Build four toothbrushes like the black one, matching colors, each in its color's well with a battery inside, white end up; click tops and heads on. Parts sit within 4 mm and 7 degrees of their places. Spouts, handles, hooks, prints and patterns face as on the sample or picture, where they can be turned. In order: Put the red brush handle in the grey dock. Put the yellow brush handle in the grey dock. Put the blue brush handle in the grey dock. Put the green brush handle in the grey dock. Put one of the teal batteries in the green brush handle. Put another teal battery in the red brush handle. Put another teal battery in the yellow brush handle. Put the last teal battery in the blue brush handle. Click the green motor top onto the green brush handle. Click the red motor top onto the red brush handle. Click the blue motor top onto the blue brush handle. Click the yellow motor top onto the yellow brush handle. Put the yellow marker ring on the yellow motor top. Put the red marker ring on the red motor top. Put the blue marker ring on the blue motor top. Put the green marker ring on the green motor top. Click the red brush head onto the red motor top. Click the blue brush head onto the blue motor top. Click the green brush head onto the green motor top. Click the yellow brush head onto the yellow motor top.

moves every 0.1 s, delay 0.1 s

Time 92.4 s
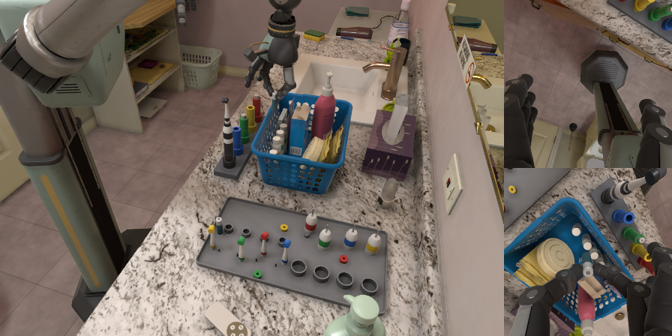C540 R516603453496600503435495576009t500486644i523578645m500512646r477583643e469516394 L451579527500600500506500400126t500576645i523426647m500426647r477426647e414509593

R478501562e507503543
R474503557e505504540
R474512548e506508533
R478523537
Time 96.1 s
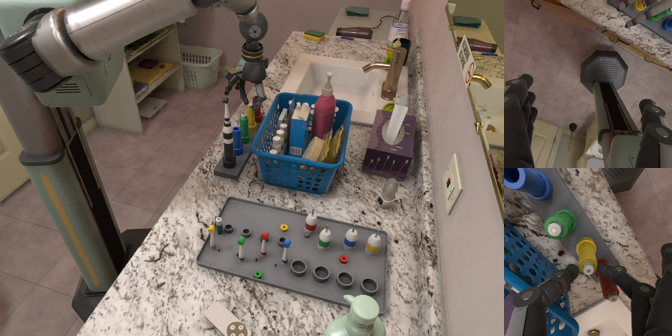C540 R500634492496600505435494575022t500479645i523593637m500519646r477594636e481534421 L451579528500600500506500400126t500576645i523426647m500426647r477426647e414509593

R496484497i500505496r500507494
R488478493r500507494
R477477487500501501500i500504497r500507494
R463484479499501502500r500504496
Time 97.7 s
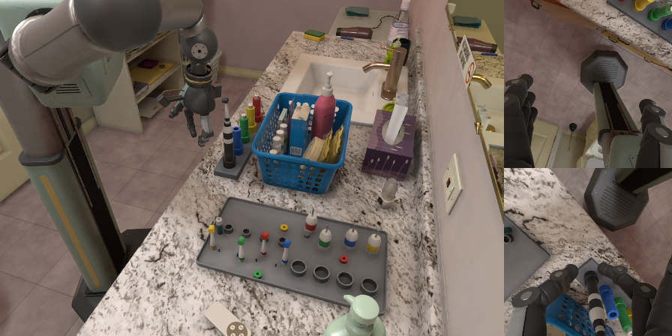C540 R469624429489599501444493583023t500479645i523600631m500520646r477603629e461530362 L451579527500600500506500400126t500576645i523426647m500426647r477426647e414509594

R520500440497502502500e472506471
R521502441497502501500e474503478
R520505444498502501500e479507481
R516513453498502501500e488513485
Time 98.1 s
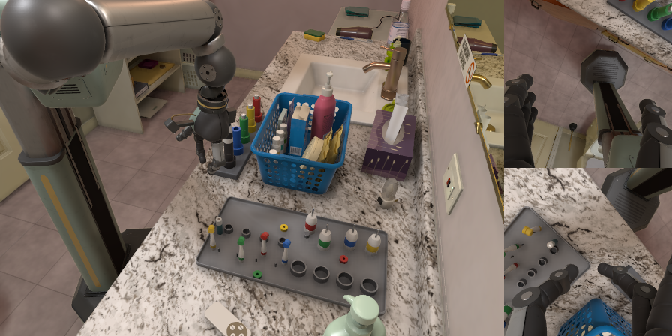C540 R478625403486599499447493584023t500479645i523600631m500520646r477603629e447532348 L451579527500600500506500400126t500576645i523426647m500426647r477426647e414509593

R513524462e496515491
R509535475498501500500e505517497
R505539486498501500500e509519498
R501532495
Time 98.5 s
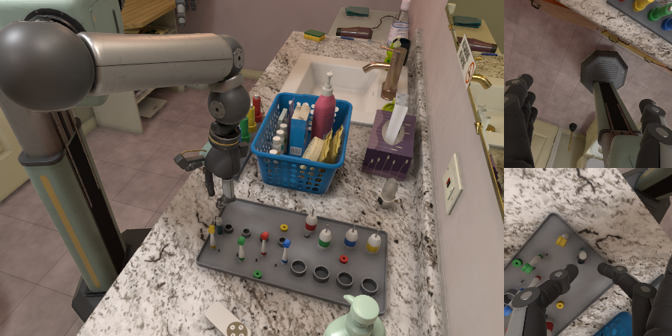C540 R483636389484599498449494586023t500479645i523600631m500520646r477603629e444539343 L451579527500600500506500400126t500576645i523426647m500426647r477426647e414509593

R500522499
R499511500
hold
hold
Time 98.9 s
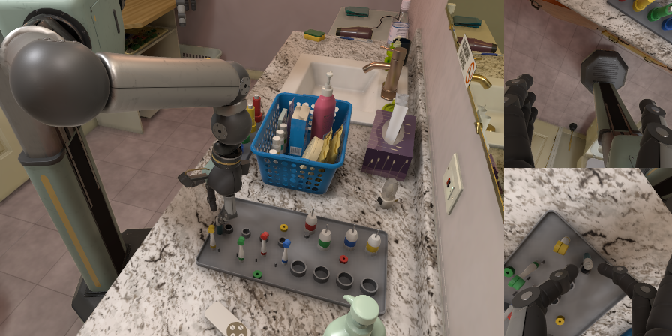C540 R483645388484599497449495586023t500479645i523600631m500520646r477603629e447544343 L451579527500600500506500400126t500576645i523426647m500426647r477426647e414509593

hold
R499499501500501500500
hold
R500502501
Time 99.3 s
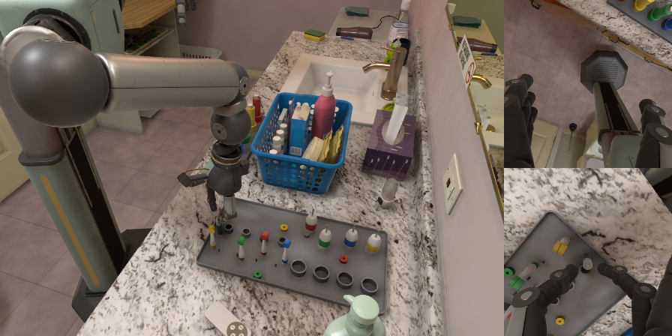C540 R483645388484599497449495586023t500479645i523600631m500520646r477603629e447544343 L451579527500600500506500400126t500576645i523426647m500426647r477426647e414509593

R500507501
R500511502
R499512501
R499509501t500503500i500502498m500497500
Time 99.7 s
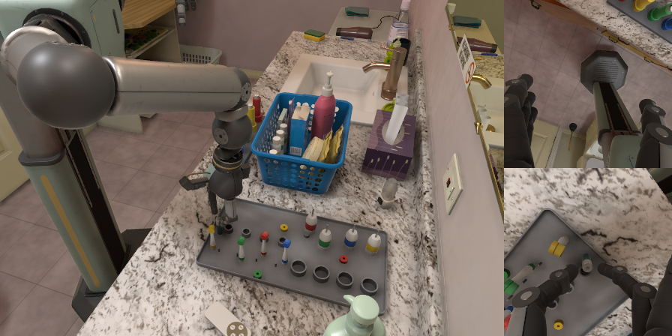C540 R484649389484599497449495586023t500479645i523600631m500520646r477603629e448545344 L451579527500600500506500400126t500576645i523426647m500426647r477426647e414509593

R499504500t500504500m500495500
Rt500504500
Rt500504500m500495500
Rt500504500m500495500
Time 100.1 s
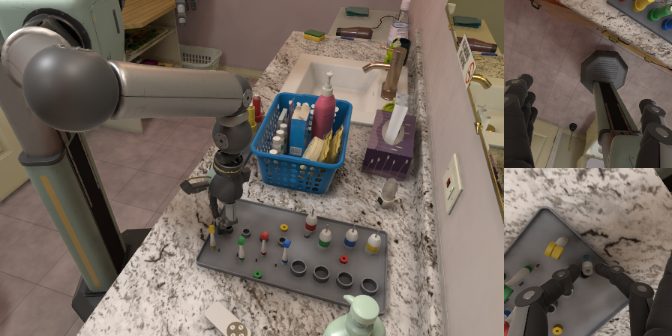C540 R484651388484599497450495586016t500482645i523600632m500515646r477603629e449546344 L451579527500600500506500400126t500576645i523426647m500426647r477426647e414509593

Rt500504500m500495500
Rt500499500m500499500
Rt500503498i500502498m500494497r500498502
R499495500t500507497i500499501m500488494r500496504
R499486500t500511496i500496503m500485493r500494505
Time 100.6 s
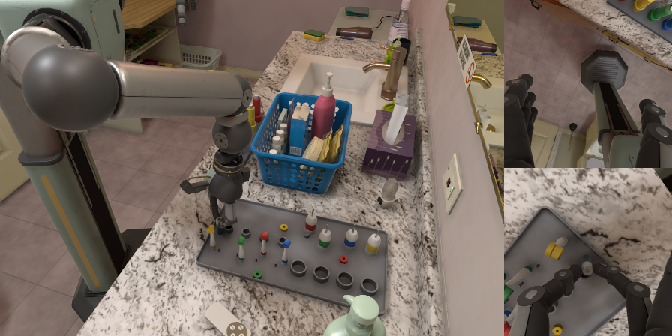C540 R484651388484599497449495586011t500484645i523599632m500513647r477602629e449546344 L451579527500600500506500400126t500576645i523426647m500426647r477426647e414509593

R499473502i500494505r500494505
R498459505499501500500i500494505r500494505e493482501
R496451511i500493505r500494505e494478503
R492451520500501500500i500495503r500493505e497477507
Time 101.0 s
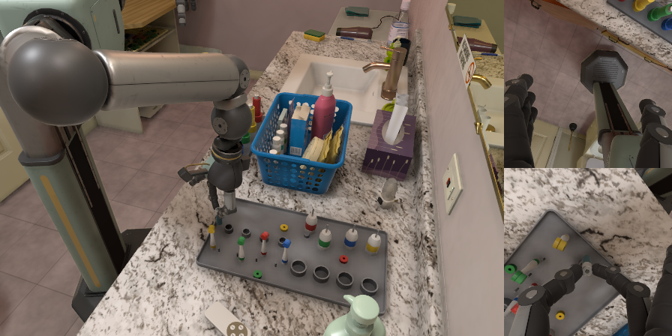C540 R484640389485599497450495586009t500485644i523594636m500511646r477596635e446542343 L451579527500600500506500400126t500576645i523426647m500426647r477426647e414509593

R489456529500502500500e501472513
R487462537e504467519
R484468543500502501500i500503498r500496502e508469522
R483472545500503501500r500496503e510475523
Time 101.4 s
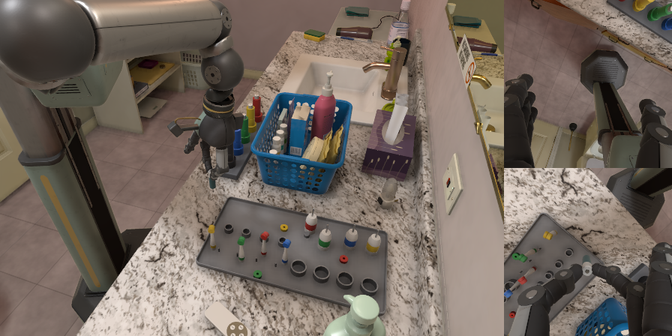C540 R480621401485599497452496587009t500485644i523585643m500511646r477589640e445530348 L451579527500600500506500400126t500576645i523426647m500426647r477426647e414509593

R484473546r500495503e511478524
R484474546500502500500e511479526
R487473547501503500500r500500499e512479528
R490473548501503501500r500500499e512479531
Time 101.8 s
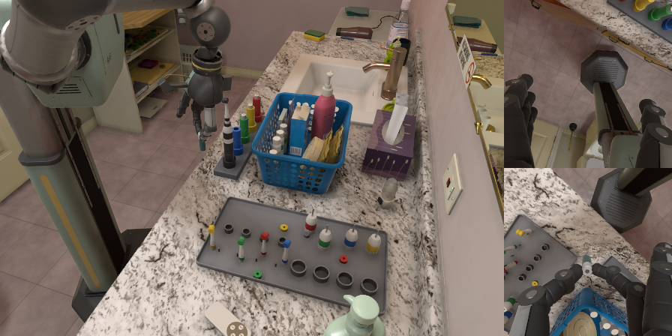C540 R473609421485599497455496589009t500485644i523585642m500511646r477584643e449520358 L451579527500600500506500400126t500576645i523426647m500426647r477426647e414509593

R496473548501503501500r500498501e512480535
R503472547500503500500r500495502
R512473545501503500500
R522475542501502500500e504478544
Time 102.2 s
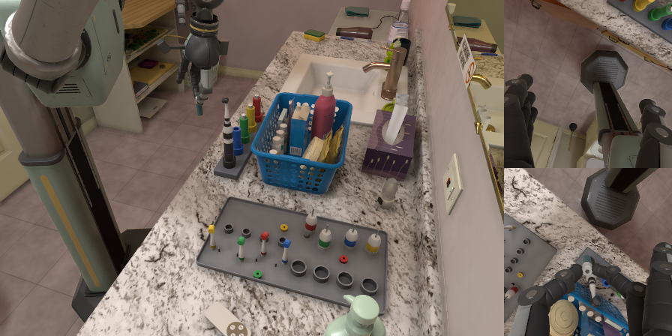C540 R471597441485599497459496591009t500485644i523585642m500511646r477582643e454510373 L451579527500600500506500400126t500576645i523426647m500426647r477426647e414509593

R530481535501502500500r500498501e502479545
R534488530500502500500e507489542
R532502524500502500500e514502534
R525519517e518511523
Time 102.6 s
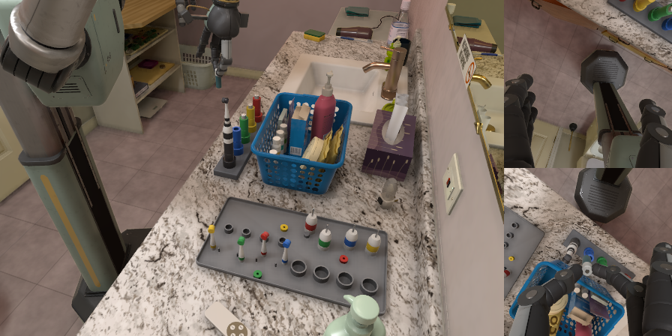C540 R483589458484599498462495592009t500485644i523586642m500511646r477578645e457503392 L451579528500600500506500400126t500576645i523426647m500426647r477426647e414509593

R515535509501502499500
R507547503
R501552499500502499500
R498552498
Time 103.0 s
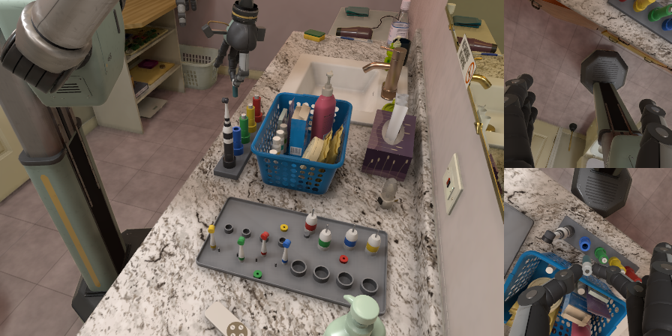C540 R491603464484599499464495593009t500485644i523586642m500511646r477578645e466510399 L451579528500600500506500400126t500576645i523426647m500426647r477426647e414509593

R498544499
R498531499
R498518500
R499507499
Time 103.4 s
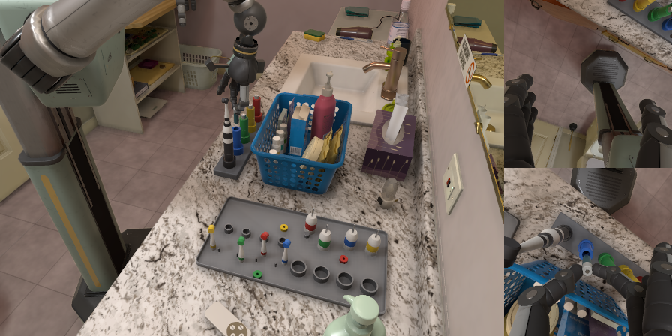C540 R491622463484599499465496594009t500485644i523586642m500511646r477578645e474521399 L451579528500600500506500400126t500576645i523426647m500426647r477426647e413509593

hold
hold
hold
R498501499501501500500
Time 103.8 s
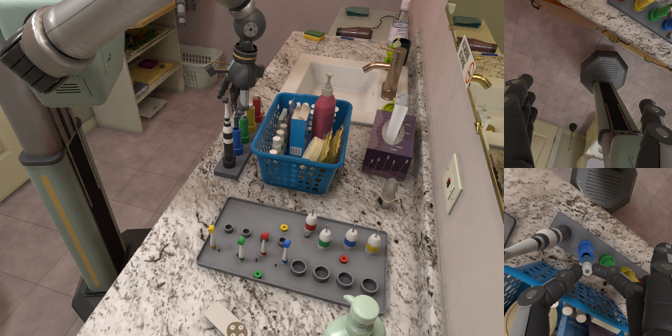C540 R491624463484599499465496594009t500485644i523586642m500511646r477578645e474522399 L451579528500600500506500400126t500576645i523426647m500426647r477426647e413509593

R498503498
R498504498
R499504499
R499507499
